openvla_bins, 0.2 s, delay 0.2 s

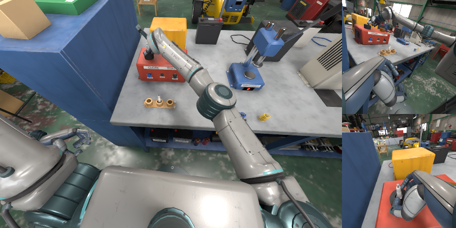R -133 -362 657, -61 12 78, 44 -77 46, 8, tips 18 28 104, 18 67 105, 6 35 84, -8 30 75, -18 32 66. L -315 131 429, 70 67 24, -55 72 -42, 8, tips 18 -29 104, 18 -67 105, 7 -36 86, -8 -32 78, -18 -32 70. Camera 1430, 0 -51 -86

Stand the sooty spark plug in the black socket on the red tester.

147 133 103 128 128 128 22 128 128 128 128 128 128 128 129 129 128 128 128 128 128 128 128 128 128 128 128 128 20 128 128 128 128 128 128 128 128 128 128 128 128 128 128 128
